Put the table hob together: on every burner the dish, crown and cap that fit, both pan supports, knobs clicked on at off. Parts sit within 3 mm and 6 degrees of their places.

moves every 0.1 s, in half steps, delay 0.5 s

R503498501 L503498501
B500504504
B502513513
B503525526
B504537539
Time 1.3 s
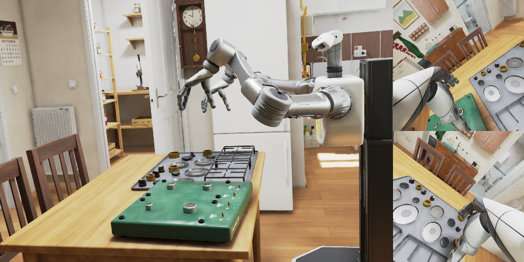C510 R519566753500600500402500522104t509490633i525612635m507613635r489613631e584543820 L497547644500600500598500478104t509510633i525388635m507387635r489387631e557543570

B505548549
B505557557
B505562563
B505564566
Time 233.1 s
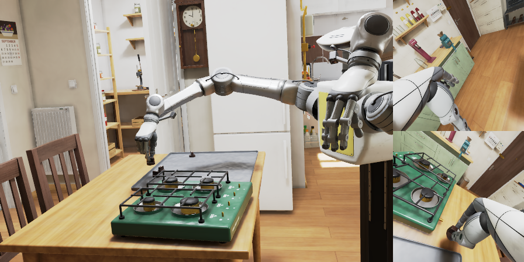C510 R445597651500600500457500410000t517539634i517560635m507548568r489547560e529529712 L572547458500600501570499572104t509510633i525388635m506387635r489387631e680500490

R558484400t502526489
R560488399499496498500t502526489
R560492399t502526489
R558496400500498500500t502526489
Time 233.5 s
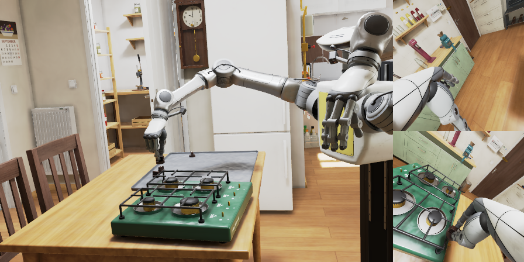C510 R459591628500600500458500409000t517539634i518560635m507548568r489547560e530518706 L572547458500600501570499572104t509510633i525388635m506387635r489387631e680500490

R558496400498496501500t502526489
R560498399t502526489
R561502401t502526489
R558506400500498500500t502526489
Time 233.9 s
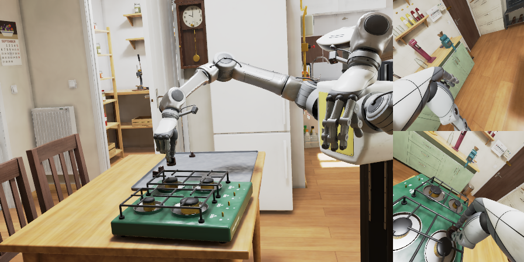C510 R471589606501600499460500408000t517539634i518560635m507548568r489547560e530511695 L572547458500600501570499572104t509510633i525388635m506387635r489387631e680500490

R558508400500496500500t502526489
R558512400t502526489
R559516402498496501500t502526489
R558522403t502526489
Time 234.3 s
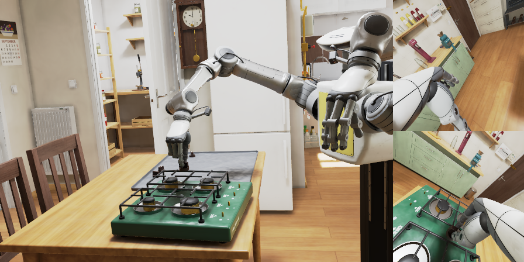C510 R483589585501600499462499408000t517539634i518560635m507548568r489547560e530505680 L572547458500600501570499572104t509510633i525388635m506387635r489387631e680500490

R556526404498498501500t502526489
R553534411t502526489
R549542420498498501500t502526489
R539546441t502526489
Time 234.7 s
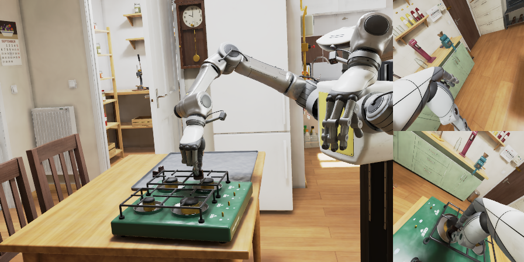C510 R496592564501600499464500407000t517539634i518560635m507548568r489547560e532503661 L572547458500600501570499572104t509510633i525388635m506387635r489387631e680500490

R523546465497498499500t502525489
R511538484t502525490
R504526495t502525490
R503512501t503525490
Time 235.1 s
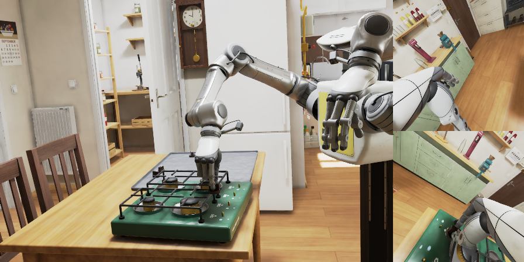C510 R506598547501600499465500406000t517539634i518560635m507548568r489547560e535505646 L572547457500600501570499572104t509510633i525388635m506387635r489387631e680500491

Rt503526489
Rt503526489
Rt503526489
Rt503526490
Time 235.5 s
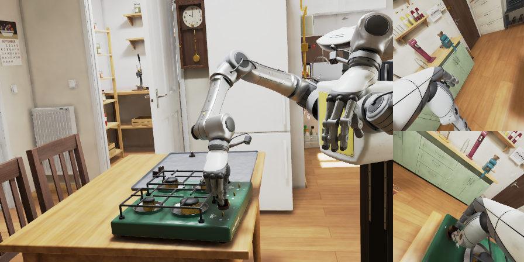C510 R510608540502600498467499406000t517538634i518560635m507548568r489547560e536512637 L572547458500600501570499572104t509510633i525388635m506387635r489387631e680500491

Rt503526490
Rt503526489
R499500503t503526489
R496500505t503526489
Rt503526489
Rt503526489
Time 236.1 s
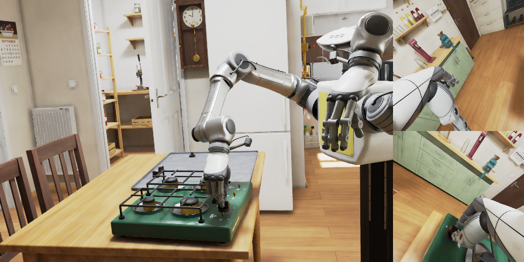C510 R510608540502600498467499406000t517539634i518560635m507548568r489547560e535512637 L572547457500600501570499572104t509510633i525388635m506387635r489387631e680500491

Rt503526489
Rt503526489
R503498501501500502500t503526489
R502500499t503526489
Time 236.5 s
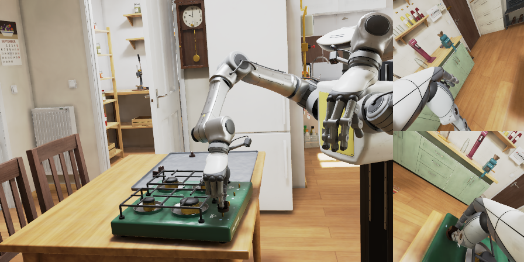C510 R509609540502600498467499406000t517539634i518560635m507548568r489547560e535513637 L572547457500600501570499572104t509510633i525388635m506387635r489387631e680500491

R502502499t503526489
R500506500t503526489
R501508502t503526489
R503510501t503526489
R503510501t503526489
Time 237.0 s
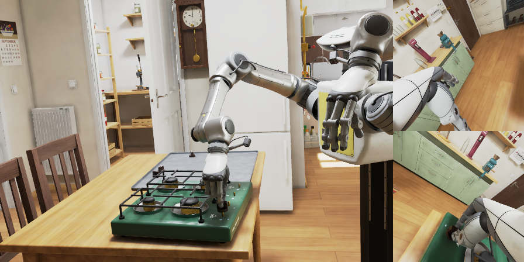C510 R509609540501600499467499406000t517539634i518560635m507548568r489547560e535512637 L572547457500600501570499572104t509510633i525388635m506387635r489387631e680500491

R501510502t503526489
R502510503t503526489
R504512502t503526489
R503508501t503526489
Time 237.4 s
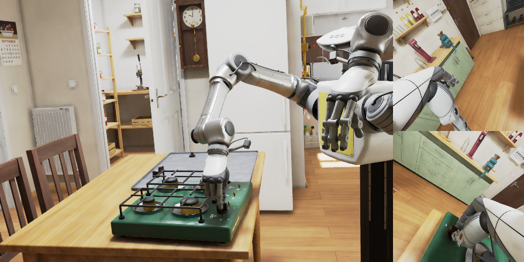C510 R509610540501600499467499406000t517539634i518560635m507548568r489547560e535513636 L572547457500600501570499572104t509510633i525388635m506387635r489387631e680500491

R503504501t503526489
Rt503526489
Rt503526489
Rt503526489
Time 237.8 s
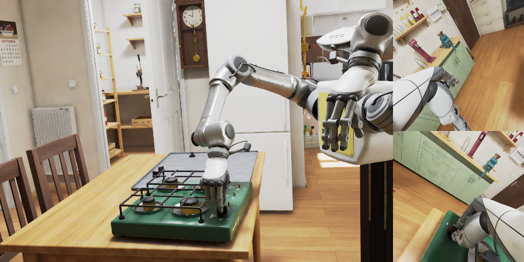C510 R509613540501600499467499406000t517539634i518560635m507548568r489547560e535515636 L572547457500600501570499572104t509510633i525388635m506387635r489387631e680500491

Rt503526489
R503506501t503526489
R503510501t503526489
R503516501t503526489
R503518501t503526489
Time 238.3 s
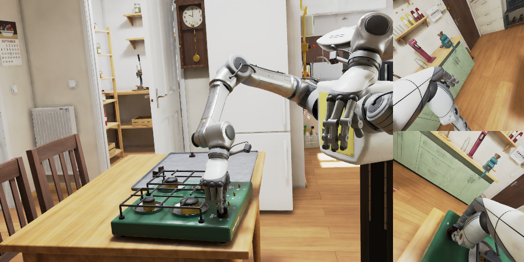C510 R509613540501600498467499406000t517538634i518560635m507548568r489547560e534516636 L572547458500600501570499572104t509510633i525388635m506387635r489387631e680500490

Rt503526490
R503514501t503526490
R501506502t503527489
R501498502t503527489
R503492501t503527489
R503488501t503527489
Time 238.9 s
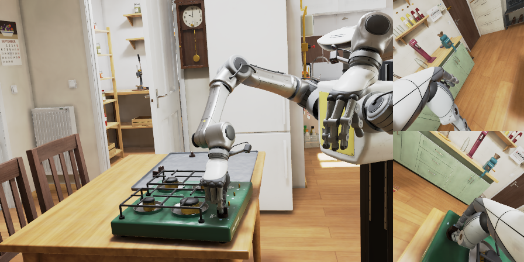C510 R509613540501600498466498406000t517538634i518560635m507548568r489547560e534516636 L572547458500600501570499572104t509510633i525388635m506387635r489387631e680500490

Rt503527489
Rt503527489
Rt503527489
Rt503527489
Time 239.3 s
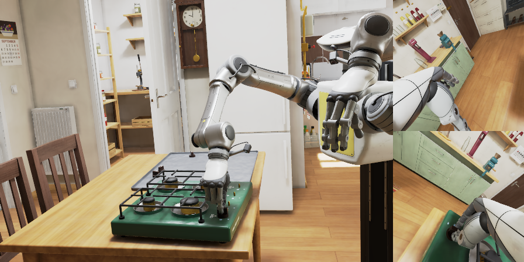C510 R509613540501600499467499406000t517538634i518560635m507548568r489547560e535516636 L572547457500600501570499572104t509510633i525388635m506387635r489387631e680500490

R501492502t501514496i502487495
R501494502t500501500i500500501
Rt500499500i500501500
hold
Rt500500499i500500499
Rt500500499i500501499
R502492503t499496499i499505499m500500501
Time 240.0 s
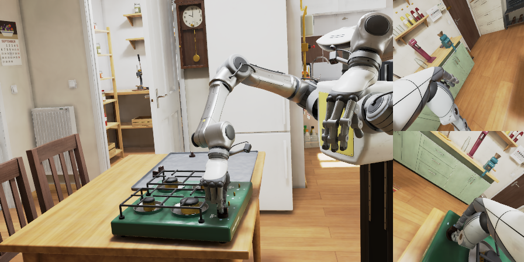C510 R509613540501600499467499406000t516537634i518560635m507548568r489547560e535515636 L572547457500600501570499572104t509510633i525388635m506387635r489387631e680500491

R501478506t499492500i499510500m500500502r500498505
R497464518t498491501i498512501m500499508
R491452534500502500500m499499505r500499506
R481448557m499500507r500499506
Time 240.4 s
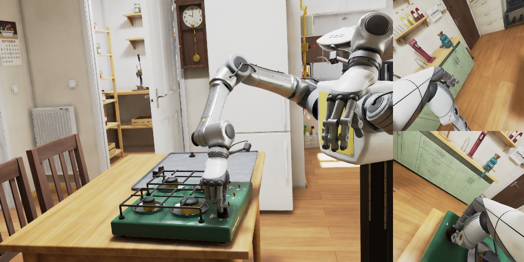C510 R509612540501600498467499406004t516535634i518562635m507548568r489547560e535515636 L572547458500600501570499572104t509510633i525388635m506387635r489387631e680500491

R471450579502502499500m500500502r500499505
R465460595502502499500m500500502r500499504
R462470601502502499500t500501500m500500502e481492594
R463478603502502499500e482502596
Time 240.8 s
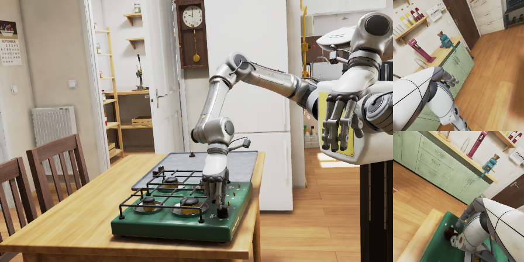C510 R508608542501600499467499406015t515528634i517571635m507548571r489545564e535512638 L572547457500600501570499572104t509510633i525388635m506387635r489387631e680500491

R463482603502502499500m500500502e487506593
R461488604502504499500m500500502e489512592
R459490605m500500502
R460494607503502501500m500500502
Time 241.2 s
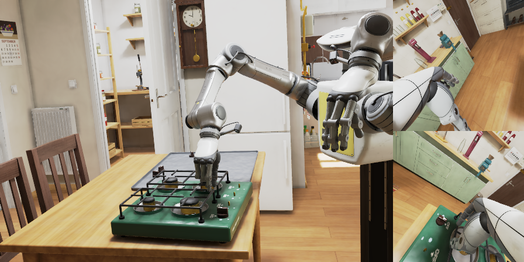C510 R502598557501600499465499406020t514525635i516575635m507547576r489544570e534504653 L572547457500600501570499572104t509510633i525388635m506387635r489387631e680500491

R461496604
R463496603502502499500
R463500603500504500500
R462500601500504500500
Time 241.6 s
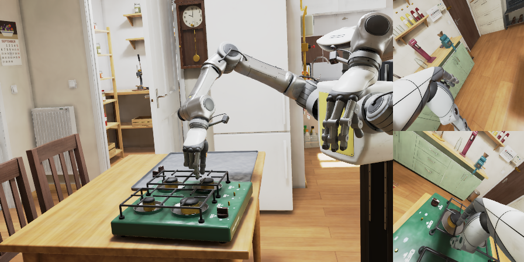C510 R492594581501600499463499407019t515526635i516575635m507547579r489544571e531504678 L572547458500600501570499572104t509510633i525388635m506387635r489387631e680500490

R462502601
R460504602502502499500
R460506602
R462506601501504502500
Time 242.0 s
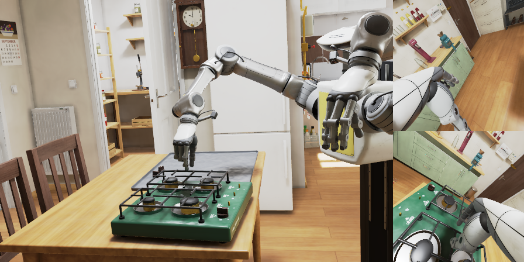C510 R483593603500600499461499408019t515526635i516575635m507547580r489544571e532507697 L572547458500600501570499572104t509510633i525388635m506387635r489387631e680500490

R463508600
R463510600502502499500
R462512601502502499500
R462514599
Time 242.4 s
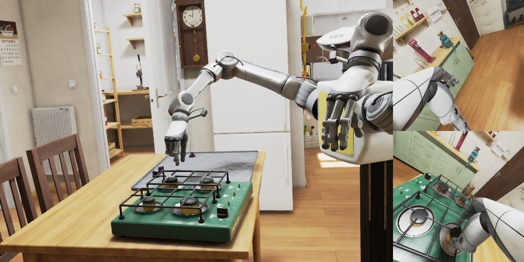C510 R475594622500600499460499408019t515526635i516575635m507547580r489544571e534512709 L572547458500600501570499572104t509510633i525388635m506387635r489387631e680500490

R463514600500504500500
R463516600
R463518600501504502500
R464522598
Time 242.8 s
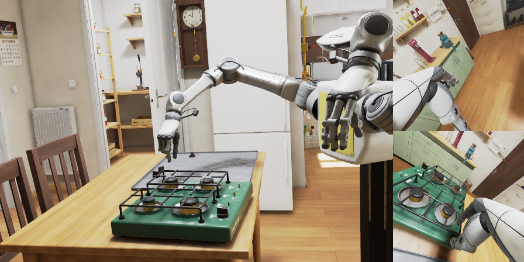C510 R466596644500600499458499409019t515526635i516575635m507547580r489544571e537518721 L572547458500600501570499572104t509510633i525388635m506387635r489387631e680500490

R462524599503504501500
R463528596
R464534593
R466540589501502502500
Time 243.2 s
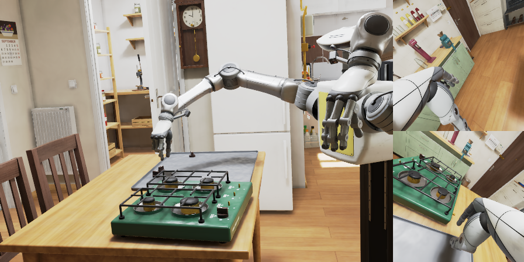C510 R456600669501600499456499410019t515526635i516575635m507547580r489544571e539527730 L572547458500600501570499572104t509510633i525388635m506387635r489387631e680500490

R471544579501504502500
R479546560
R488546538
R496536517
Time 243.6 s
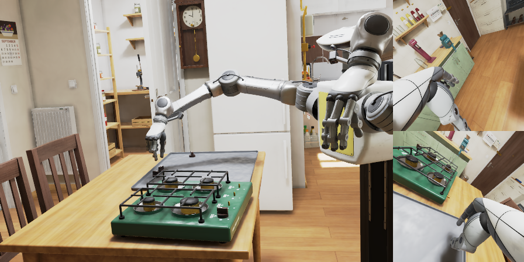C510 R449605687500600500455500411019t515526635i516575635m507547580r489544571e539534731 L572547458500600501570499572104t509510633i525388635m506387635r489387631e680500490

R500522504
R503510498
hold
R503498498
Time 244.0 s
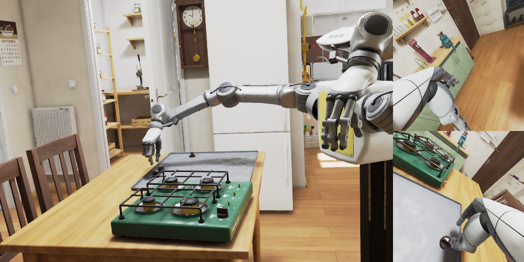C510 R442615705500600499453500412019t515526635i516575635m507547580r489544571e535547728 L572547458500600501570499572104t509510633i525388635m506387635r489387631e680500490

hold
hold
R507510493500502500500t501505500i500496500
R511524491500504500500t501506500i500495500
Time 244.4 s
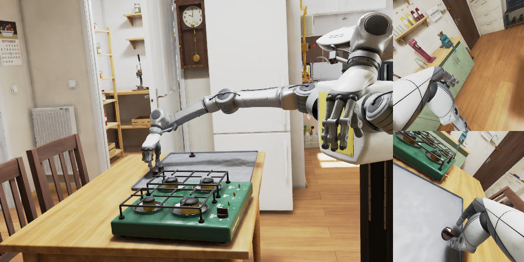C510 R441621707500600500453500412019t515526635i516575635m507547580r489544571e534552727 L572547458500600501570499572104t509510633i525388635m506387635r489387631e680500490

R509528492t501506500i500495500
R507524496500502500500t501505500i500494500
R505514497t501505500i501494500
Rt501505500i501494500
Rt501505500i501494500
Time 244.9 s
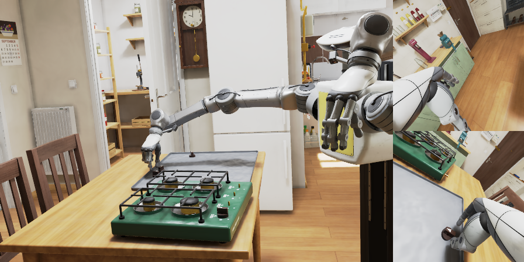C510 R441623706500600500452500412015t515529635i516574636m507547580r489544571e534553727 L572547458500600501570499572104t509510633i525388635m506387635r489387631e680500490

Rt501505500i500494500
Rt500501500i500497500
Rt501510496i502489496m500500499r500500499
Rt502521492i504479491m500500496r500500497
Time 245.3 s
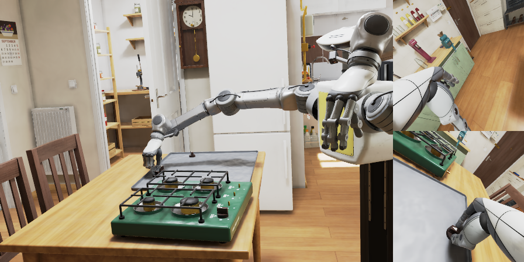C510 R441627706500600500451500413005t516536635i517566636m507547580r489544571e534555727 L572547458500600501570499572104t509510633i525388635m506387635r489387631e680500490

Rt503529487i505473487
Rt503528488i504474487m500500496r500500497
Rt503528488i504473487m500500497r500500497
Rt503528488m500500497r500500497
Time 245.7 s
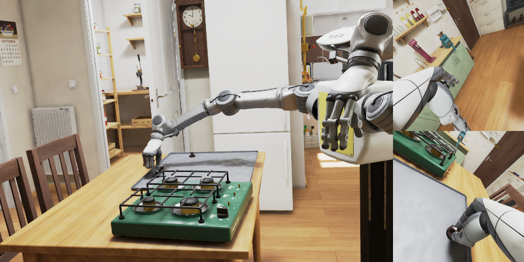C510 R442627706500600500451500413001t516538635i517563636m507547580r489544571e534555727 L572547458500600501570499572104t509510633i525388635m506387635r489387631e680500490

Rt503528488m500500497r500500497
R503492498t503528488m500500497r500501497
R503486498t503528488m500500497r500501497
R504478500t503528488m500500497r500501497
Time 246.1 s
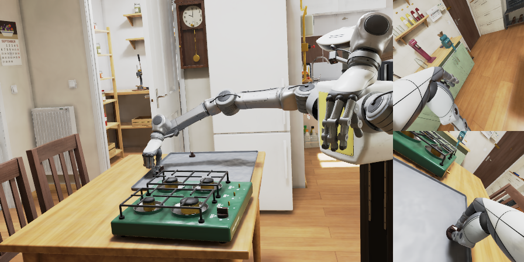C510 R442627706500600500451500413000t517540634i518561635m507547576r489544568e534555727 L572547458500600501570499572104t509510633i525388635m506387635r489387631e680500490

R506474499t503528488m500500497
R504478500t503528488m500501498r500501498
R504486500t503528488m500501498
R503492498t503528488m500501499r500501499
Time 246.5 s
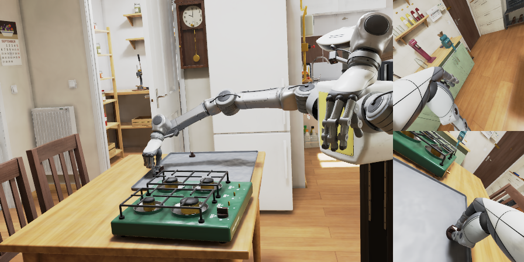C510 R441627706500600500451500413000t517539634i518561635m507547572r489544564e534555727 L572547458500600501570499572104t509510633i525388635m506387635r489387631e680500490

Rt503528488
Rt503528488
Rt503528488
Rt503528488
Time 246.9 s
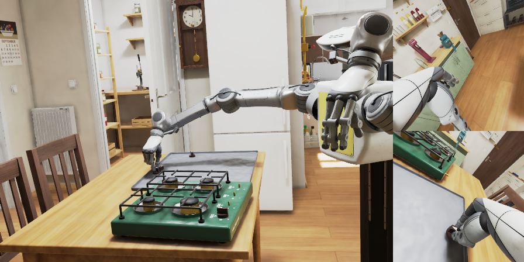C510 R442623706500600500451500413000t517539634i518561635m507548569r489545561e535552728 L572547458500600501570499572104t509510633i525388635m506387635r489387631e680500490

Rt503528488
R505496497t503528488
R506496494t503528488
Rt503528488
Rt503528488
Rt503528488
Rt503528488
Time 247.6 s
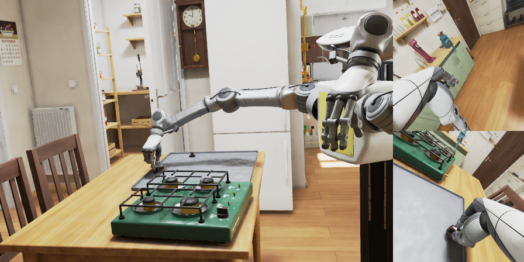C510 R442622706500600500451500413000t517539634i518561635m507549568r489546560e535551728 L572547458500600501570499572104t509510633i525388635m506387635r489387631e680500490

R505490497500498500500t503528488
R509478492500494500500t503528488
R517464482501486502500t503528488e498480497
R530456469500472500500t503528488e496472493 Le490506492
R541454456500460500500t503528488
R549456446500450500500t504528488
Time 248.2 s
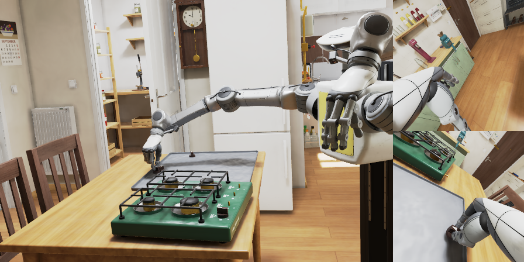C510 R442621705500600500452500412000t517539634i518561635m507549568r489546560e535551728 L572547458500600501570499572104t509510633i525388635m506387635r489387631e680500490

R552458440499444498500t504528488
R555464437499442498500t504528488
R555468437499444498500t504528488
R555470437501444497500t504528488
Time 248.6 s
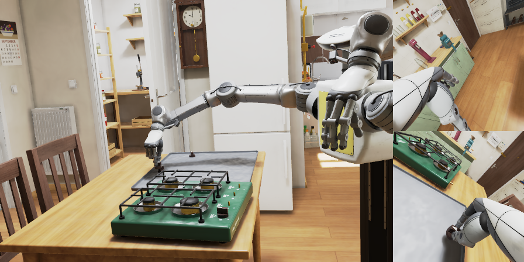C510 R446615701500600500465500406000t517539634i518561635m507549568r489546560e535545729 L572547458500600501570499572104t509510633i525388635m506387635r489387631e680499490

R555472437501442497500t504528488
R554474436501442497500t504528488
R554476439501442497500t504528488
R555478437499442498500t504528488
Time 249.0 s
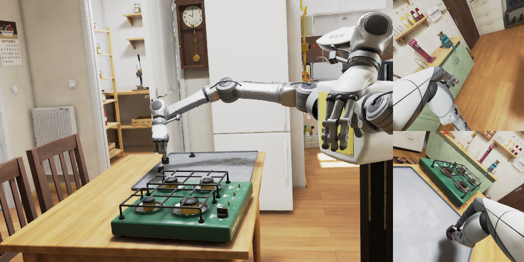C510 R458606687499600500509500400000t517539634i518561635m507549568r489546560e535538727 L572547458500600501570499572104t509510633i525388635m506387635r489387631e680500490

R555480437499444498500t504528488e477484455
R555480437501444497500t504528488
R554482436501442497500t504528488
R553484437501442497500t504528488
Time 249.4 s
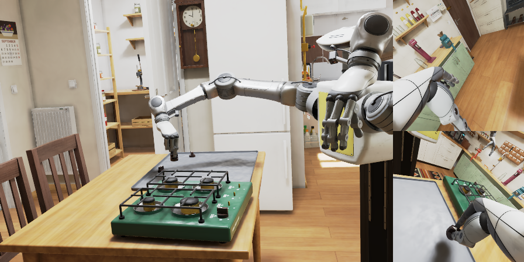C510 R468601676499600500544501410000t517539634i518561635m507549568r489546560e533535723 L572547458500600501570499572104t509510633i525388635m506387635r489387631e680500490

R554486439501444497500t504528488
R555484437501444497500t504528488
R555486437499442498500t504528488
R554488436499442498500t504528488
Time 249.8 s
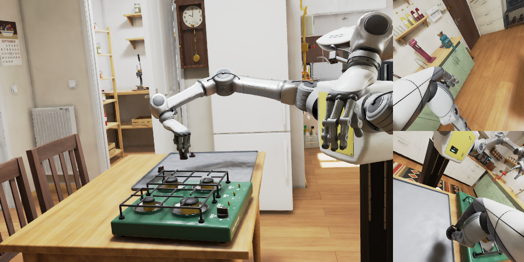C510 R479597664499600500577500436000t517539634i518561635m507549568r489546560e531530717 L572547458500600501570499572104t509510633i525388635m506387635r489387631e680500490

R554492436502444499500t504528488e483486435
R553492437502444499500t504528488e487484433
R554492439502444499500t504528488
R554494439500444500500t504528488
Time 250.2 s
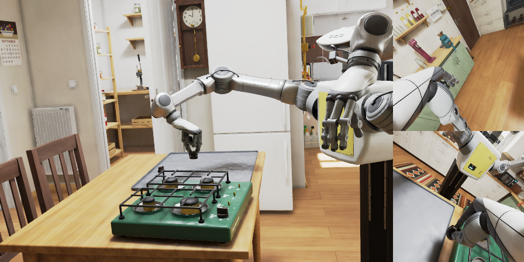C510 R490595651500600500596500473000t517539634i518561635m507549568r489546560e528527708 L572547458500600501570499572104t509510633i525388635m506387635r489387631e680500490

R554496439500444500500t504528488
R554498439501444497500t504528488
R554502439501446497500t504528488
R554506439500446500500t504528488
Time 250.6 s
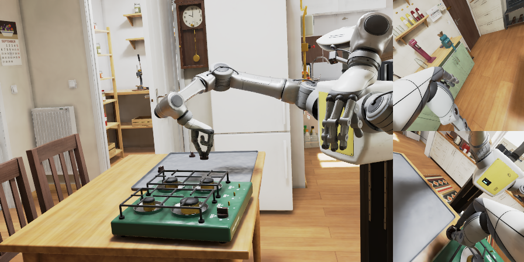C510 R503593636500600501598500520000t517539634i518561635m507549568r489546560e525522693 L572547458500600501570499572104t509510633i525388635m506387635r489387631e680500491

R555510440500444500500t504528488e501494422
R555516440500444500500
R551524442500446500500
R548538444500450500500
